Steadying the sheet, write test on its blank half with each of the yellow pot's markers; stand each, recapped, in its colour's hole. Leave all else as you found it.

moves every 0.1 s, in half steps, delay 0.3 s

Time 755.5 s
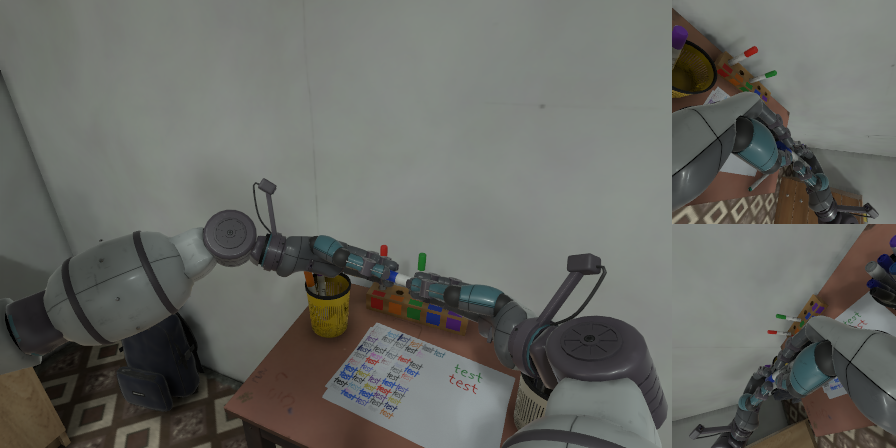C527 R530587364417501555545558568005t522544653i534570655m509569655e500581220 L517588375584500446456443431006t521457653i533433654m509428654e360588328

Rt502522492i497489495m499489495 Lt502486496m500509496
Ri497488495 Lt501485496i499506498
R503500500 Lm499509496
R505500496
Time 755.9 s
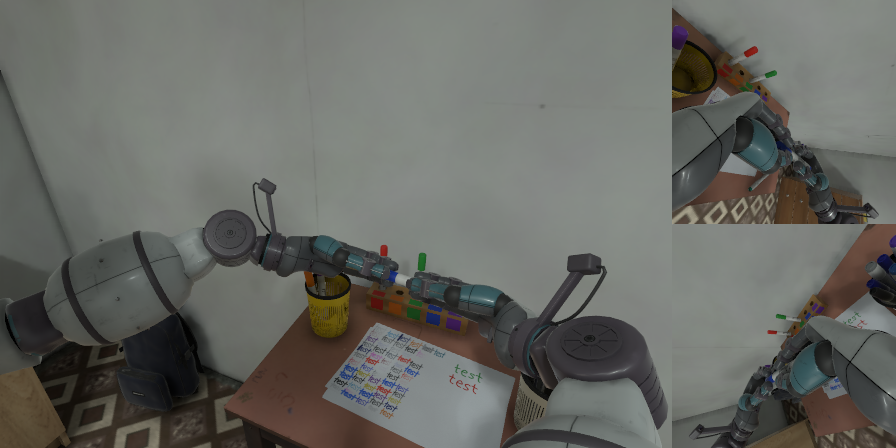C527 R530587364417501555545558568004t522544653i534569655m509569654e500581220 L517588375584500446456443431006t521457653i533433654m509428654e360588328

R508500493
R510500493 Lt501484494m499510495
R510500493 Lt501482493i498507497m499512494
R513500493 Lt501480492m499513494
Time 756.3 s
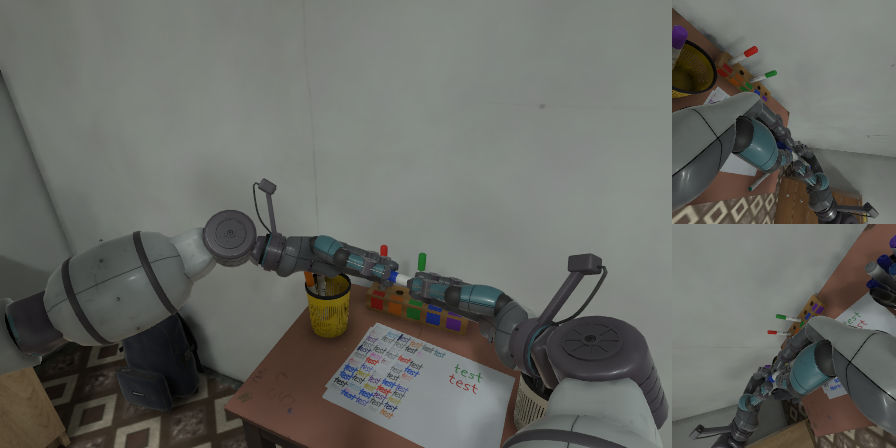C527 R531587364417500555545558568003t522545652i534569654m508568654e501580220 L517588375584500446456443431005t521456653i534434654m509428654e360588328

R514500491 Lt501480493i498508497m500513494
R518500489 Lt501479493
R521500486 Lt501480493
R521500486 Lt500486496i499504499m499511496
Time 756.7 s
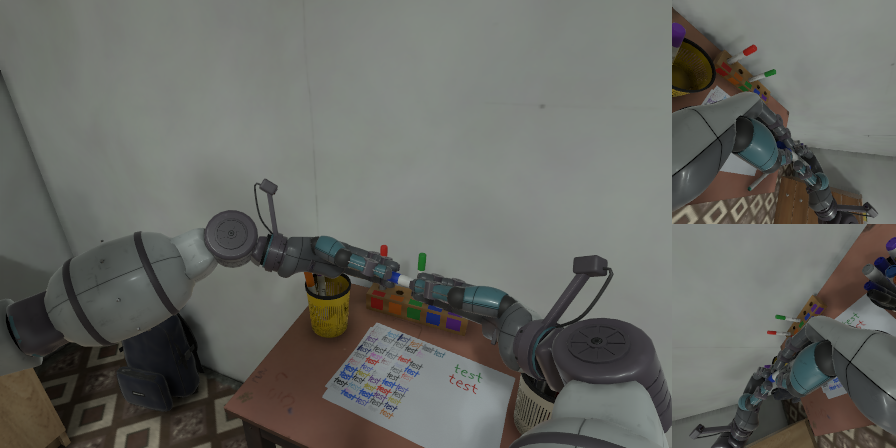C527 R531587363416500555545558568003t522545653i534569654m508568654e501580219 L517588374584500446456443431003t521455653i533435654m508428654e361589328

R526500482 Lm499511495
R530498480
R527498481 Li499504498
R520500487
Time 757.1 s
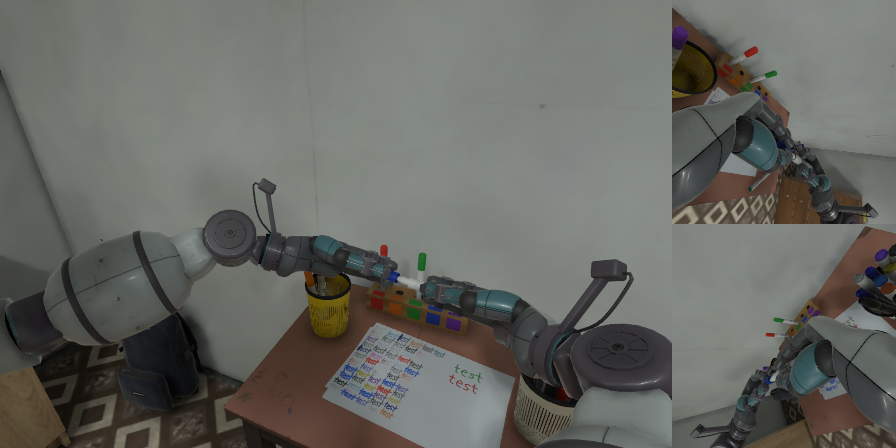C527 R535587361417501555545558568002t522546652i534569654m508568654e502579218 L517588375584500446456443431003t521455653i534435654m509428654e360588328

hold
hold
hold
R502502501499498494500t501519493i497489496m500491496 L500506500502500501500t500487496i499503499m500509496
